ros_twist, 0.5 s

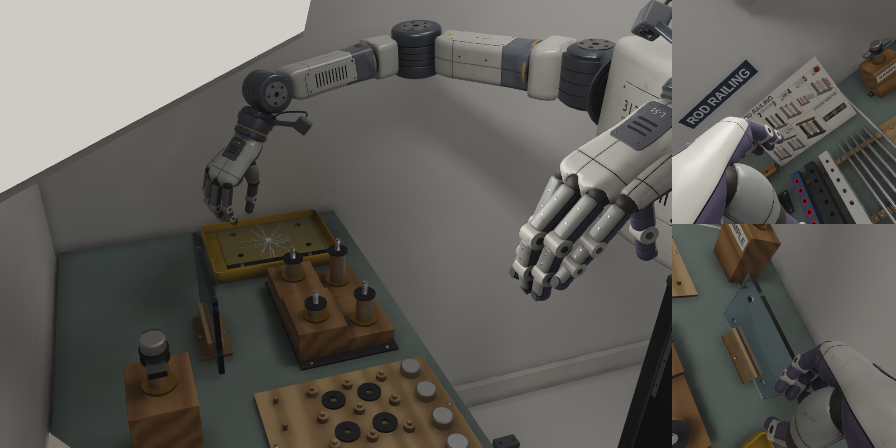R 643 -386 997, -5 -10 -99, 84 54 -9, 26, tips 15 26 124, 21 68 125, 4 68 125, -12 69 122, -27 71 109. L 460 305 1292, 0 0 -100, -100 0 0, 96, tips 15 12 123, 21 -106 124, 4 -106 125, -13 -107 122, -28 -104 102. Base. Camera 798 692 1596, -26 -83 -50, -96 30 0

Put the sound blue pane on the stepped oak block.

right_twist: {linear: {x: 0.129, y: 0.162, z: -0.015}, angular: {x: 0.13, y: -0.12, z: -0.90}}
right_gripper: {position: 0.027}
right_thumb: {thumb_x: 0.000, thumb_y: 0.000, thumb_z: 0.000}
right_index: {index_x: 0.000, index_y: 0.000, index_z: 0.000}
right_middle: {middle_x: 0.000, middle_y: 0.000, middle_z: 0.000}
right_ring: {ring_x: 0.000, ring_y: 0.000, ring_z: 0.000}
right_little: {little_x: 0.000, little_y: 0.000, little_z: 0.000}
left_twist: {linear: {x: 0.000, y: 0.000, z: 0.000}, angular: {x: 0.00, y: 0.00, z: 0.00}}
left_gripper: {position: 0.096}
left_thumb: {thumb_x: 0.000, thumb_y: 0.000, thumb_z: 0.000}
left_index: {index_x: 0.000, index_y: 0.000, index_z: 0.000}
left_middle: {middle_x: 0.000, middle_y: 0.000, middle_z: 0.000}
left_ring: {ring_x: 0.000, ring_y: 0.000, ring_z: 0.000}
left_little: {little_x: 0.000, little_y: 0.000, little_z: 0.000}
cmd_vel: {linear: {x: 0.000, y: 0.000}, angular: {z: 0.000}}
